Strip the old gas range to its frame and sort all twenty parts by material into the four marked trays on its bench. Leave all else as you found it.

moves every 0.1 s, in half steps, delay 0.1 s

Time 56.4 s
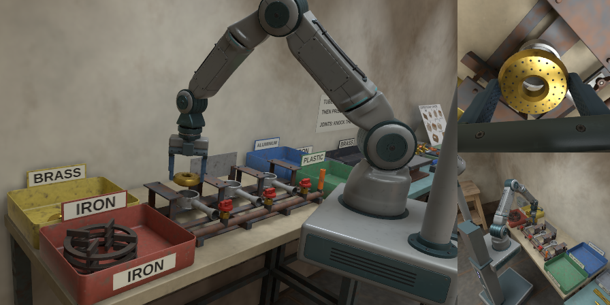C515 R475597522500600500600500506079e527477484

R454478483500462500500
R450486481500460500500
R450492481500462500500
R448496482500462500500
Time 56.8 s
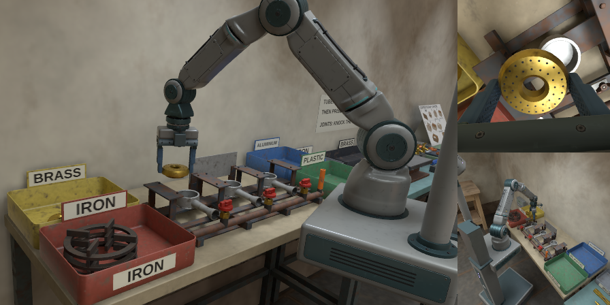C515 R466591518500600500595500532079e527478484

R448502482500462500500
R446504481500462500500
R449506480500462500500
R446508481500462500500
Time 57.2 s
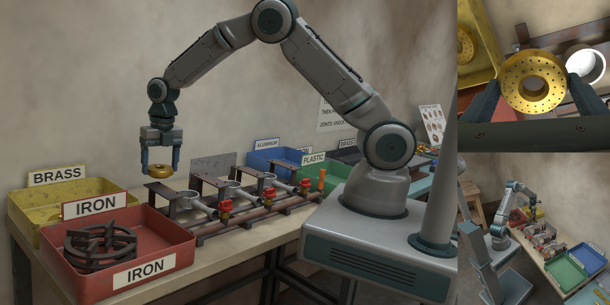C515 R455591515500600500583500556079e522483484

R446508481500462500500
R446510481500462500500
R447510479500460500500
R449512480500460500500
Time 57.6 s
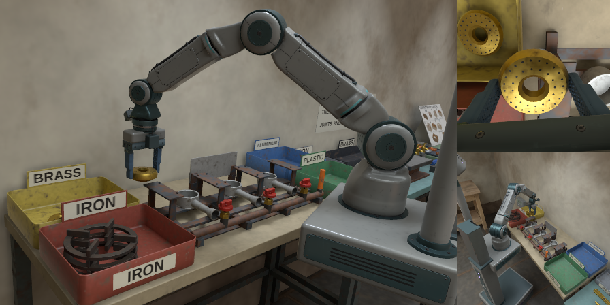C515 R444593511500600500565500576079e517491486

R449516480499462502500
R448520482501462503500
R450524481502462501500
R450530481500462500500
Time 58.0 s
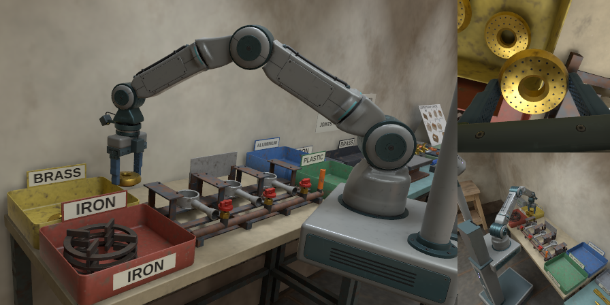C515 R434597507500600500542500591079e511500487

R455538482500462500500
R459548487500464500500
R470562488500468500500
R481570493500474500500
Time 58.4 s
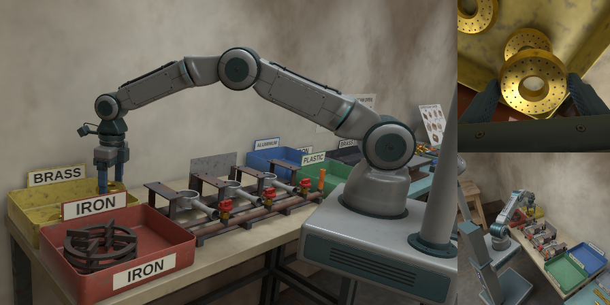C515 R425605504500600500516500599079e505513487

R492556498
R498532499500496500512
R500510500
hold
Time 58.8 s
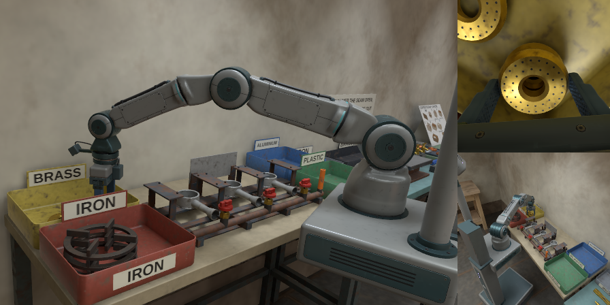C515 R422616503500600500505500600091e502524488

hold
hold
hold
R500470500
R503440499
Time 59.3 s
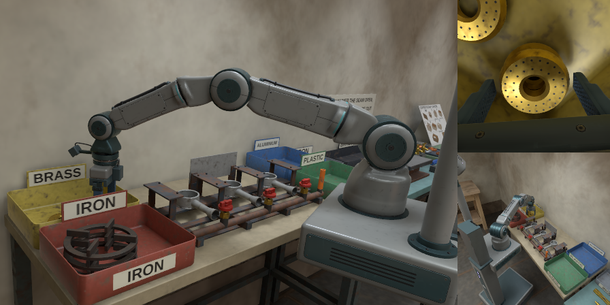C515 R422616503500600500505500600091e502524488

R513408498501504503500
R527402498500512500467
R553408495500518500500
R578432492498524499500
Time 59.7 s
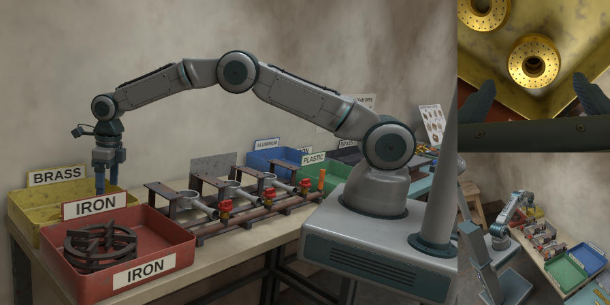C515 R424601502499600500508500600089e506511487

R599462488500526500500
R609486487500528500500
R614502486498528499500
R617506485498528499500
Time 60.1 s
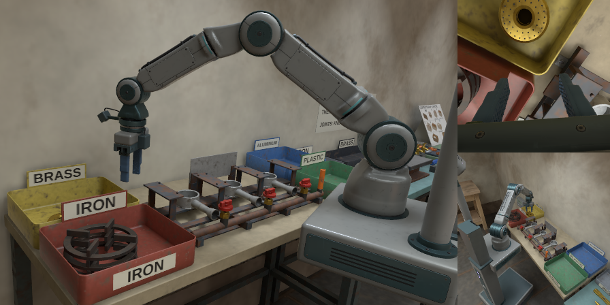C515 R442591500499600501525500597058e518489484

R619508486499528497500
R617508485501528498500
R616508487500528500500
R614506486498528499500
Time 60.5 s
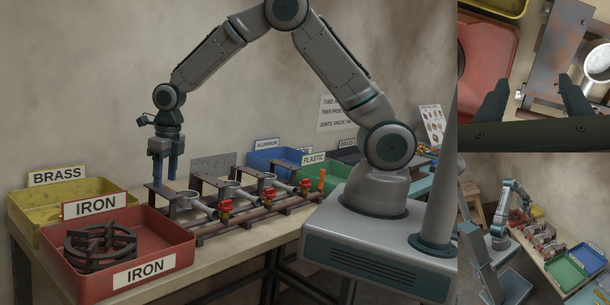C515 R466593497499600501544500590058e530475480

R616506487498528499500
R615508484499528497500
R613512485501528498500
R602518487500528500500
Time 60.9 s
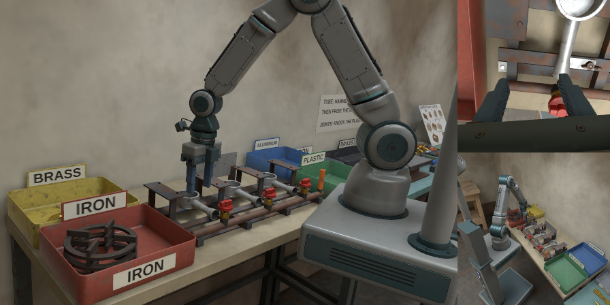C515 R489594494499600500561500579058e541466478

R573534491500524500500
R542546497499516497500
R514542499499508497500
R503528499
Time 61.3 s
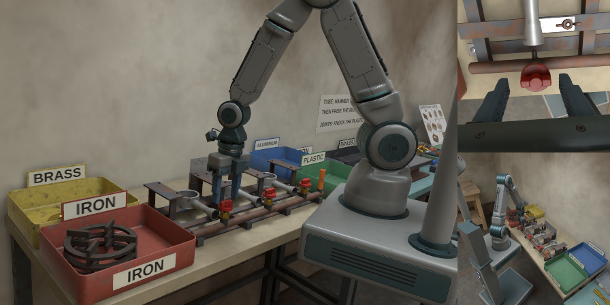C515 R505600492500600501573500568058e544464477

hold
hold
hold
R500500500500500500467
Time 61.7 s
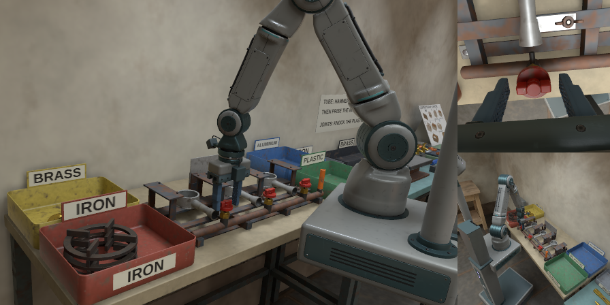C515 R505604492500600500574500567058e541466478

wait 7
R498500499
hold
hold
R498482499
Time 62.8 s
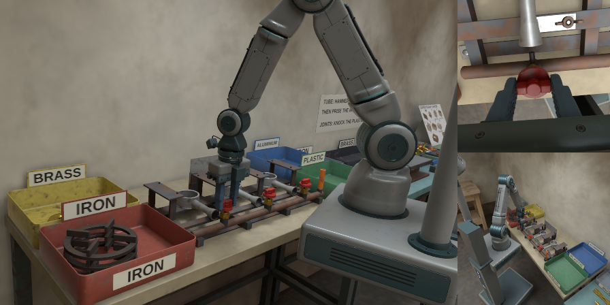C515 R505604492500600500574499567038e541466478

R498462499
R502442501
R509444508
R535458531
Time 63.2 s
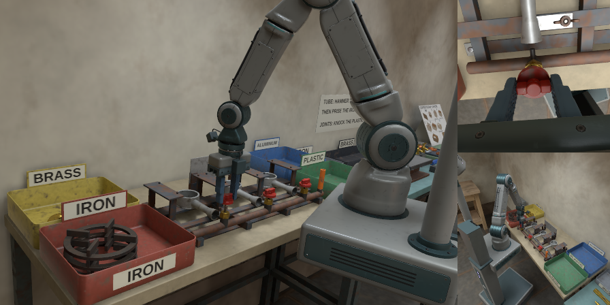C515 R505598492500600501574499567038e546462476

R560472556
R579482574
R585488580
R589494581
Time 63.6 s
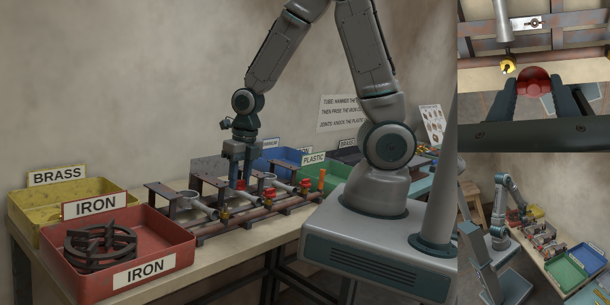C515 R515591502500600500574500568038e557457480

R589496581
R591496582
R591496582
R588496582
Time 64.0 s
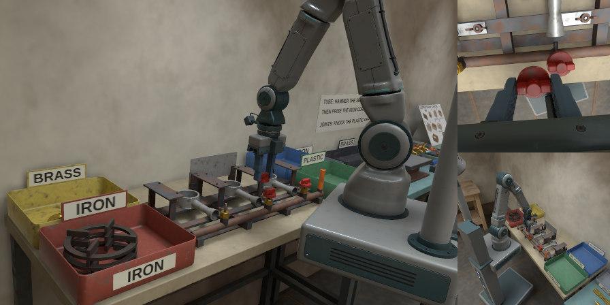C515 R533590518500600500574500568038e566455487

R588498582
R588498582
R589496581
R588496582
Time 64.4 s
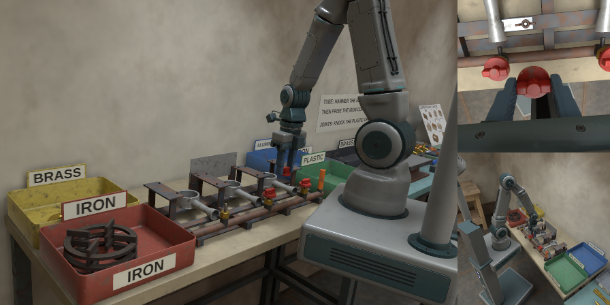C515 R551589535500600500574500567038e572455494

R589496581
R588496582e514512542
R589496581
R588496582
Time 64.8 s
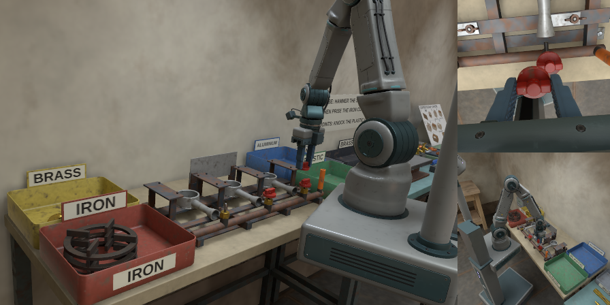C515 R569588551499600500574500567038e576456502

R588496582
R588496582
R589498581501500498500
R587510579
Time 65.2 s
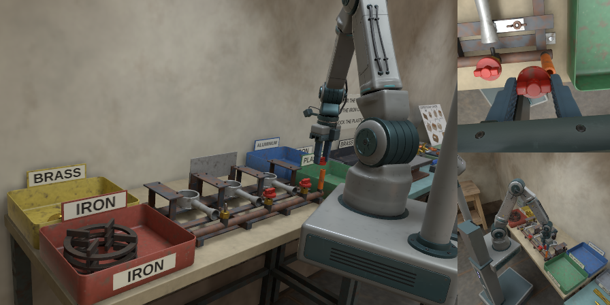C515 R587588568499600500574501568038e581460513

R584526577
R573554568
R561578557
R543598541
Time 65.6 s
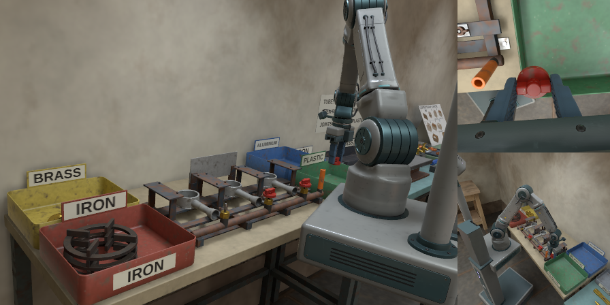C515 R604593584500600500574500567038e587468527

R530608528
R515610514
R506600509
R501568503
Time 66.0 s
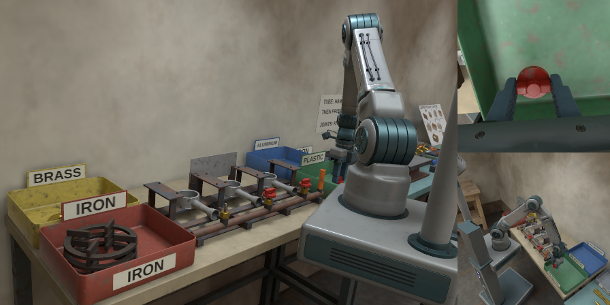C515 R611614590500600500574500567038e593483543

R500536500501500498515
R498512499
R498504499
hold
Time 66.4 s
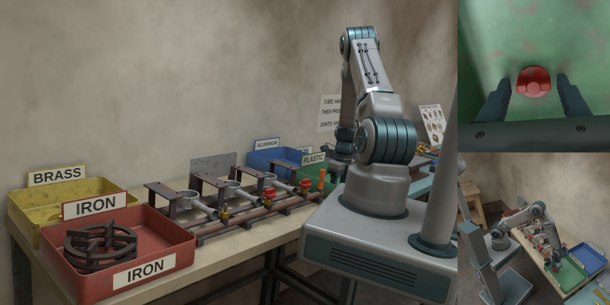C515 R611624590500600500574500567053e594489548

hold
hold
R500470500
R498438499
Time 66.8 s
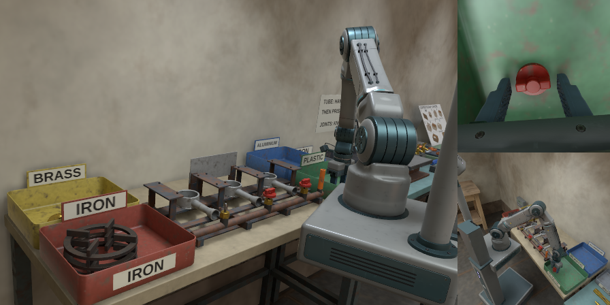C515 R611624590500600500574500567053e594489548

R496406495
R490396489500500500504
R478392482
R469396469
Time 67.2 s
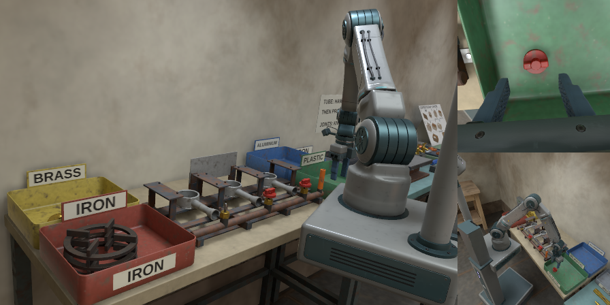C515 R609605589500600501574499568057e591478539

R451412454499500502500
R436432440
R424462430
R417484425
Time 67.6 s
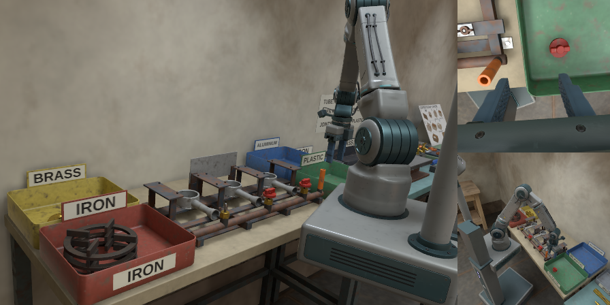C515 R599588579500600501574500568057e586465523

R414502422
R414510422
R414512422
R414512422
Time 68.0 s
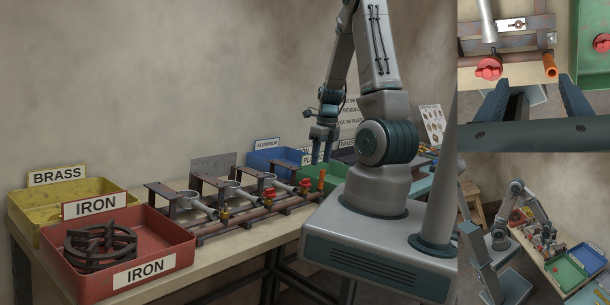C515 R582589563500600501574499568057e580460511

R414512422
R414512422
R414512422
R414512422
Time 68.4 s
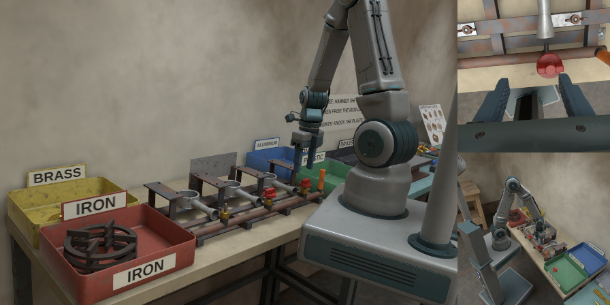C515 R565591547500600501574499567057e575457503

R415512420
R414514422e458500465
R418518424e452506471
R425526431e452510480
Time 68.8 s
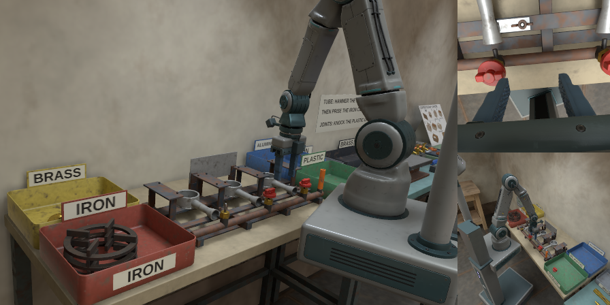C515 R547594531501600501574499567057e567457495

R449538452e453518504
R472546476e458524523
R490540494e468522529
R498528499e483516525
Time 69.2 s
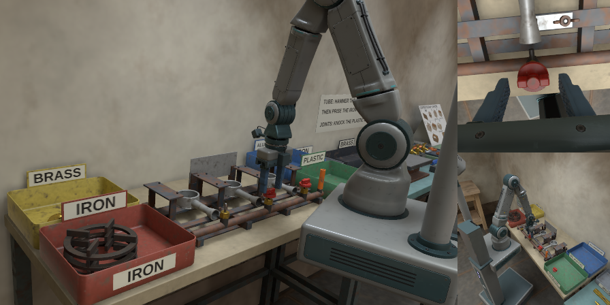C515 R538602522501600500574499568057e557460495

Re494506513
hold
R499500502
R499500502500500500468
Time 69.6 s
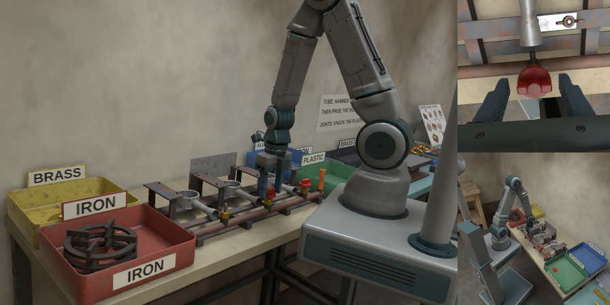C515 R538604522500600500574500568057e555462498

hold
hold
hold
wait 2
R498482499
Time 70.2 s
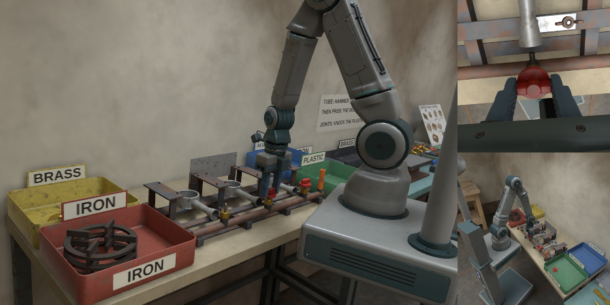C515 R538604523500600500574500567038e555462498

R498462499
R500442500
R504446509
R518462539
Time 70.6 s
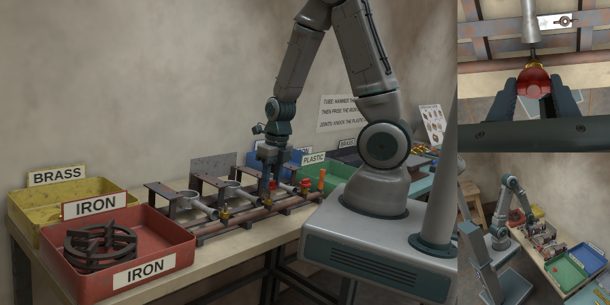C515 R538596523500600500574500568038e559459493

R533480569
R545496591
R553502601
R558506604
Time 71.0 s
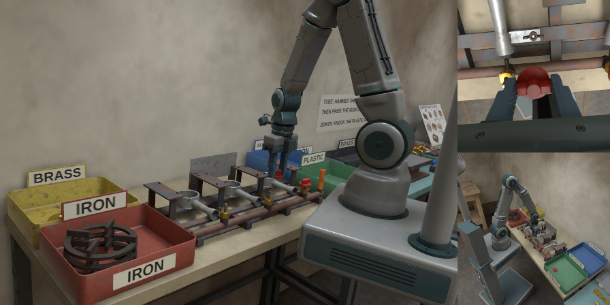C515 R545593537500600500574500568038e564457495

R561508603
R560510600
R564510598
R569510594
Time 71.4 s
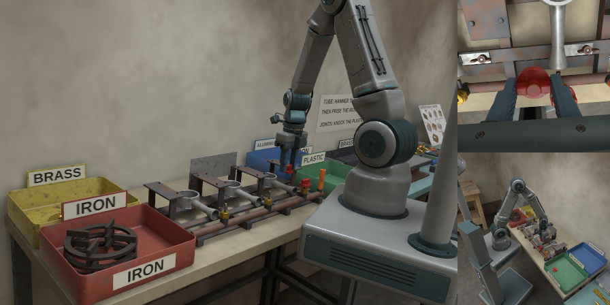C515 R557594558500600500574500568038e567461508

R574510590
R579510586
R582510584e527530556
R585510580
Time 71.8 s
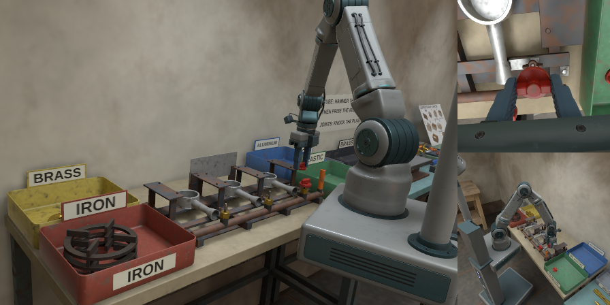C515 R572597576500600500574500568038e572467521

R587514577
R587524572
R585538568
R576558560
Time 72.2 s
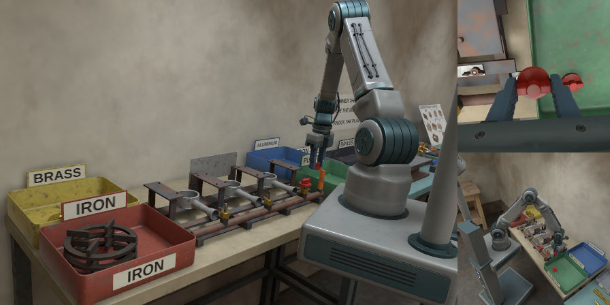C515 R590601591500600500574500568038e579474533

R562576548
R542592531
R523592516501500498500
R506568506
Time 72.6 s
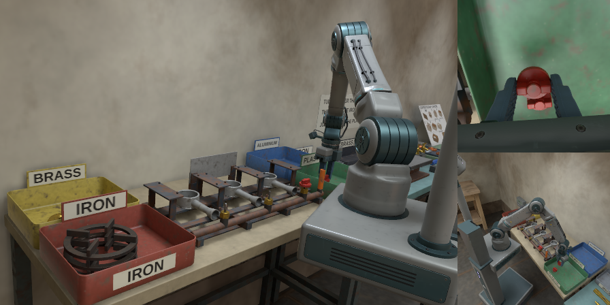C515 R601617600499600500574501567038e587487546

R500536500501500498515
R500512500
hold
hold
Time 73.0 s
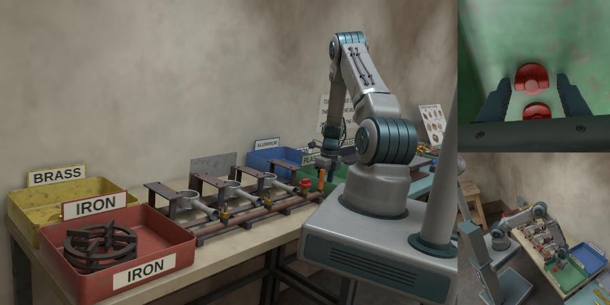C515 R601624601500600500574500567053e588493551

hold
hold
hold
R498472499
R498442496
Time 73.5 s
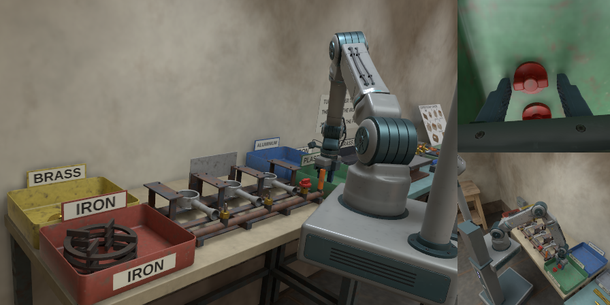C515 R601624601500600500574500567053e588493551

R489414484
R479406466
R467410447499500502500
R457424432499500502504
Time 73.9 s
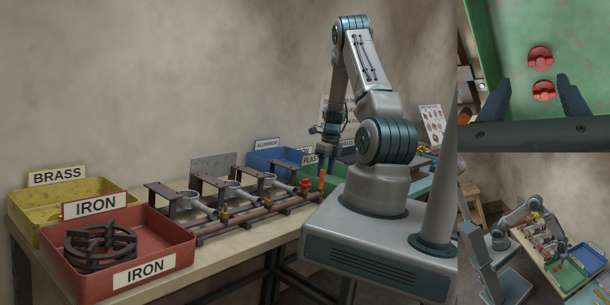C515 R598607596500600501574499568053e586482542

R450438420
R445448417
R442456411
R442464411
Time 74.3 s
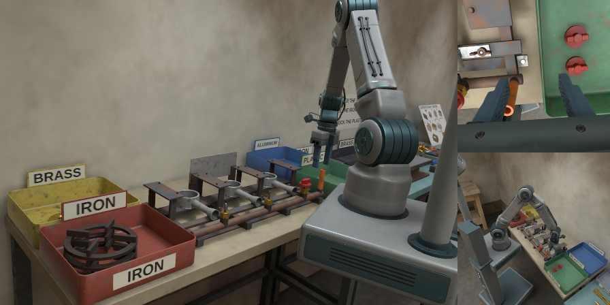C515 R588594580500600500574500568057e582468526

R442472408
R442482408
R445504414
R453530427
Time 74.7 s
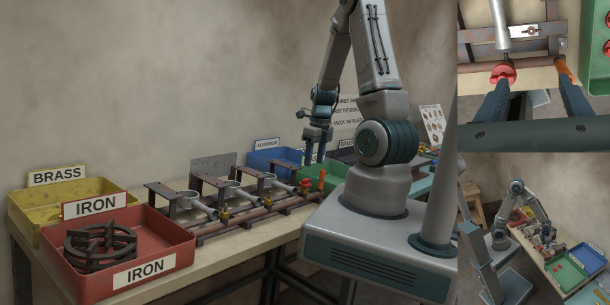C515 R577589562500600501574499568057e578460511

R470560453
R486576477
R497564493
R500536500
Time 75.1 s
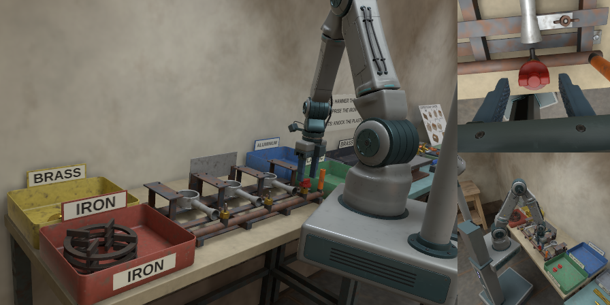C515 R571601553500600500574500568057e574462513

R500512500
hold
hold
R500500500500500500468
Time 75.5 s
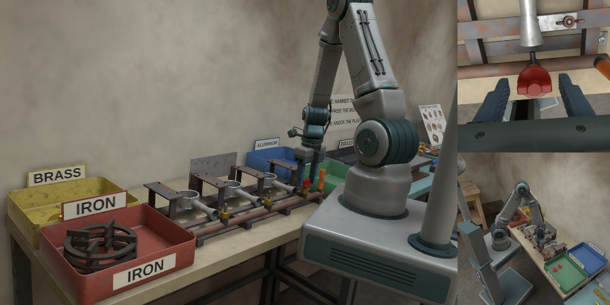C515 R571604553500600500574500568057e573464518

hold
hold
hold
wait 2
R498482499
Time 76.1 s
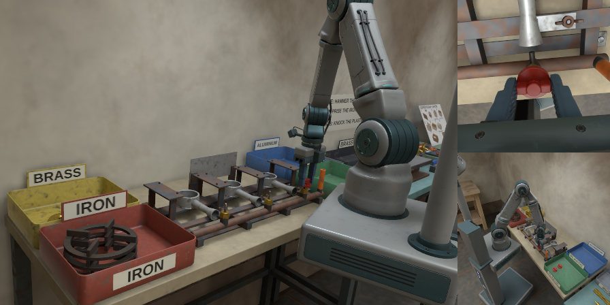C515 R571604553500600500574500567038e573464518

R498464499
R498438499
R502434504
R513440529500504500500
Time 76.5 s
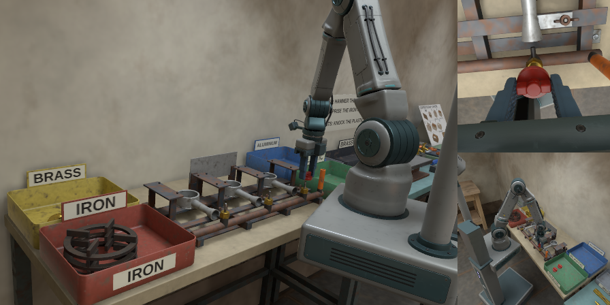C515 R571596553500600500574500568038e574461512

R526450553500506500500
R539472578500508500500e504510524
R548494593500508500500
R551512600500508500500
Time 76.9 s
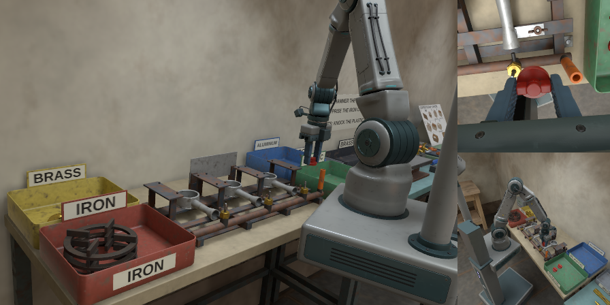C515 R577588565500600500576500564038e577459508

R551520600500506500500
R550524599501506498500
R548526598503506499500
R546528597503506499500
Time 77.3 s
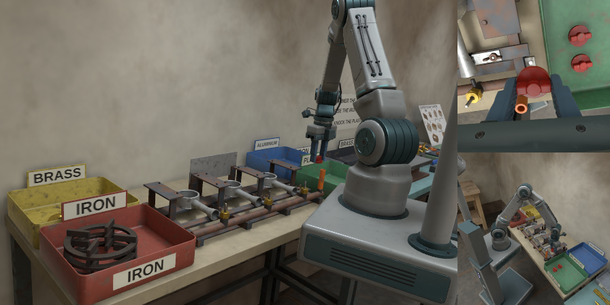C515 R587592585500600500579500561038e578467524

R547532595502506501500
R545544591500508500500
R542556584500508500500
R535572573
